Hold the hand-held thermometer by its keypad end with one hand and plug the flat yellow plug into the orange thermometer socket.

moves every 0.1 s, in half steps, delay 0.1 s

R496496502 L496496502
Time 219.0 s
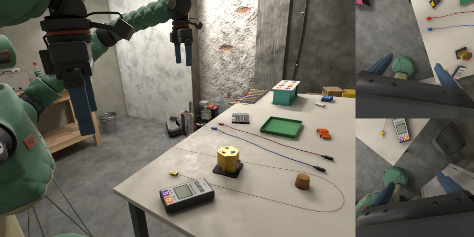C521 R462532337500600500533500406110e372512256 L505527472500600500533500406110e406491549

R496492502 L496492502
R497478500e510482503 L497478500e511488488
R497460500e509464502 L497460500e511472488
R496446502e510452503 L496446502e511460488
R496448502e510456503 L496448502e511464488
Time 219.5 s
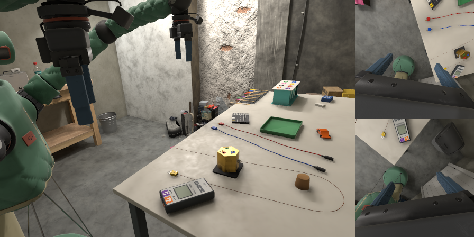C521 R462525337500600500533500406110e372506257 L505520472500600500533500406110e406485549

R497452500e510456503 L496452502e511466488
R497458500e509460502 L497460500e513468490
R496472502e511468498 L497474500e513472492
hold
hold
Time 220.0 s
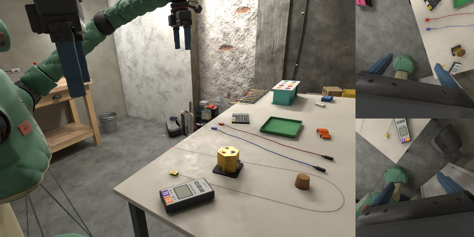C521 R462517337500600500533500406110e372497256 L505512472500600500533500406110e406476549

L498498503
hold
hold
R502498501 L494498491500508500495
R512500501500500500497 L496504479500518497489
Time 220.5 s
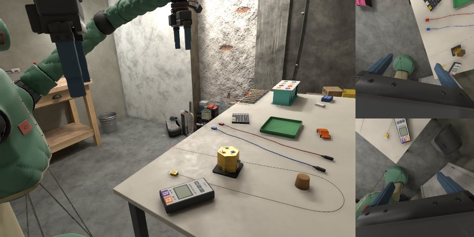C521 R462517338500600500533500406110e372497256 L505512471500600500530500404110e406476549

R524504501499500502500 L499510462500534497500
R536508502498500503495 L498514449501552496490e533524470
R546510502498500503500 L496520435501568496500e539528464
R550512500499500504500 L495522429499578494494e541532466
R552514501499500504500 L495524424499582494500e545538464
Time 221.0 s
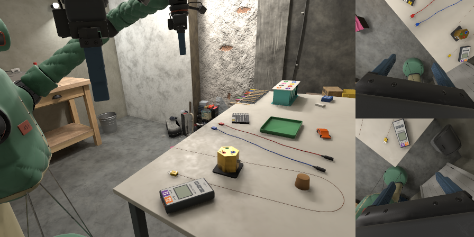C521 R473520337496600499533500406105e379493260 L506517457503600500481500402088e412481544

R550516503499500504497 L497526428496580495495e544542465
R550516503498500503500 L493528425496584495500e544546461
R552518501498500503500 L494528428496582495495e544550461
R552520501498500503500 L494528428495582496500e547552458
R549520502498498503497 L494530428495580496495e546552455
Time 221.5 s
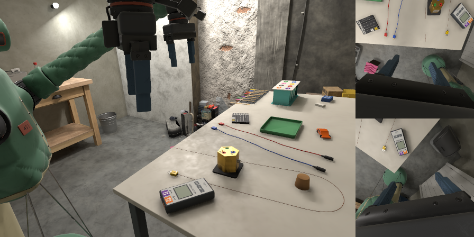C521 R489526338491600497533500406099e389486266 L506526436504600493415500447073e422491537

R547522500499500504500 L494532428494580498500e543554452
R549524502499500504500 L492534427494582498494e544558448
R550524500498500503500 L493534430494584498500e544558445
R547528500496500505497 L490536433493582500495e541558441
R544530501498500506500 L489536434494580501500e538558436
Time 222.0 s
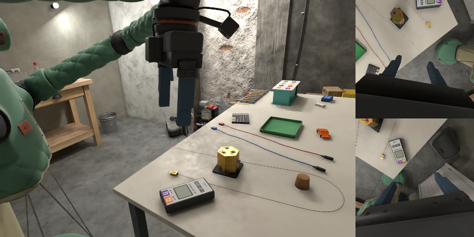C521 R502534337486599495534500406096e400482274 L504536416497599486402500519062e431504526

R542530501 L488538436494580501495e537558430
R540532500498500503500 L488540436496582502500e533556425
R538534499498500503497 L488544436496582502494e531556421
R538538499498498503500 L488546439495582504500e529554414
R536542499499498504500 L489546444495582504495e525556416
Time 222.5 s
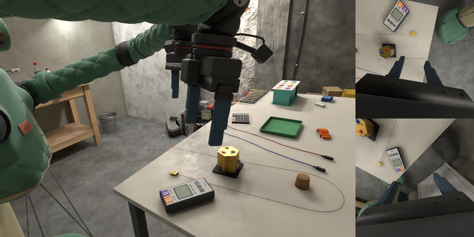C521 R513543337482598494534500406093e410481280 L503547401486598488435499576051e439516510

R530546500498500506500 L485550446496584505500e521552411
R526546499498500503497 L486554449499582504495e514536411
R520550497498500503500 L486556452499582504500e506516412
R515550496498500503500 L485558456499582504495e499506417
R507550498498500503500 L485558466499580504500e502518424
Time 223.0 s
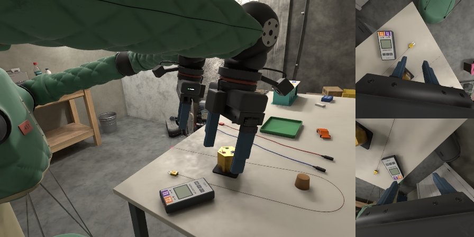C521 R520558336477597491534500406090e419483284 L500564387476597503513500599036e441522492

R501552498498500503500 L486562472500576503500e504534431
R497544498 L486562482500556503500e506542449
R494536498500500500497 L485562486500536503500e505544464
R493524500500500500497 L485552494500518500500e506540475
R493516500 L487538498e505532484
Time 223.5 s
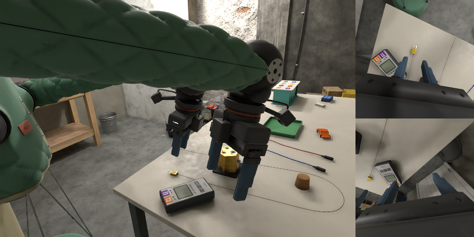C521 R520569335476597491534500406087e422487284 L497580382477597513549500587036e443529484

R494508501 L492522504500500500500e502524487
R496502502 L495510504
hold
hold
R496496499
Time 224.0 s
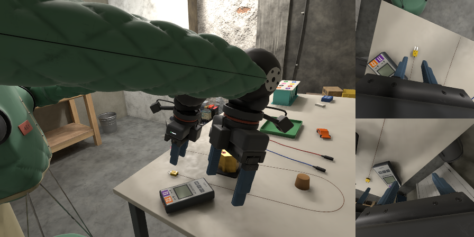C521 R520570335476597491534500406087e422487284 L496582382477596513548500588036e443531485

hold
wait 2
R496494502 L496496502
R495492504 L493494502
hold
hold
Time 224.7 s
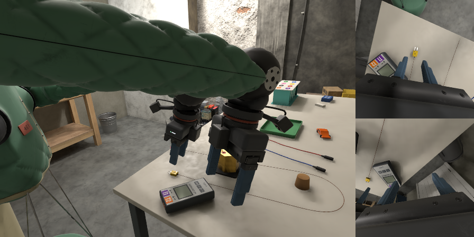C521 R519570336476597491534499406087e422487284 L496582383477596513548500588036e443531485

hold
L496504502
L494512505
L492524507498498499500
L490534507
L488540509501496498500e504526495
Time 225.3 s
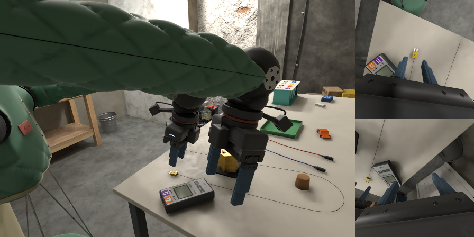C521 R520570335476597491534500406087e422487284 L495587384477597512547500588036e444534487

L487538508e503524492
L489530504e501526496
L492524504e502526491
L494512505e502518487
L495504504e500516490
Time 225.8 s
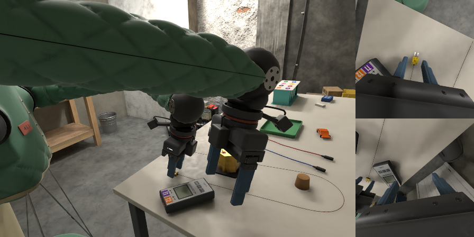C521 R520570335476597491534500406087e422487284 L493595385477597513546499589036e444537490

L496500502e500512487
Le500512483
hold
L497496500498500499464
hold
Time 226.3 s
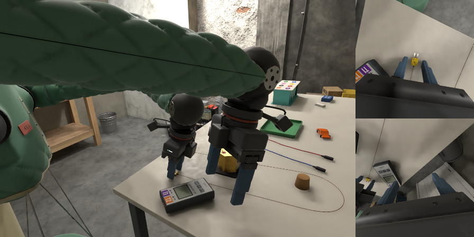C521 R520570335476597491534500406087e422487284 L493596385477597512546499589036e444538490

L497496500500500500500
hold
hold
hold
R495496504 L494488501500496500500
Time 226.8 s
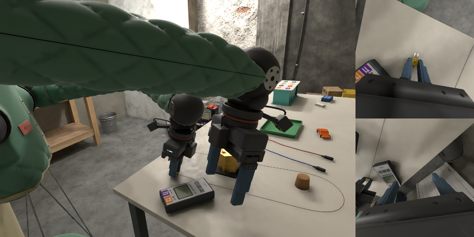C521 R520570335476597491534500406087e422487284 L493596385478597512546500589015e444538490

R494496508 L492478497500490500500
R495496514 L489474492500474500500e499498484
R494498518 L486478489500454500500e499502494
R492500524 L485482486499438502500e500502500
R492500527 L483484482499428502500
